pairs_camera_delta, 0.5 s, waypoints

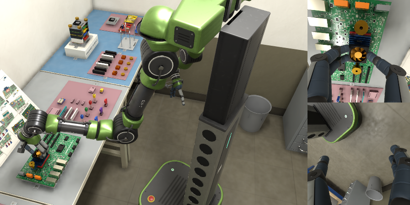R 162 -23 1922, 9 89 45, -43 -37 82, 126, tips 0 -75 146, 12 74 147, -12 74 147. L -518 224 1264, 1 72 69, -97 -16 18, 33, tips 0 24 144, 12 -26 147, -12 -26 146. Base. Camera 2000, 2 -72 -70

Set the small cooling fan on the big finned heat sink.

R: position x=+0 y=+0 z=+0 index index_x=+0 index_y=+0 index_z=+0 middle middle_x=+0 middle_y=+0 middle_z=+0 | L: position x=-1 y=+3 z=+0 rotation rx=-0.5 ry=+0.0 rz=+0.0 grip=-14 thumb thumb_x=+0 thumb_y=-30 thumb_z=-14 index index_x=+0 index_y=+26 index_z=-9 middle middle_x=+0 middle_y=+26 middle_z=-9 | base forward=+0 left=+0 turn_left=+0.0
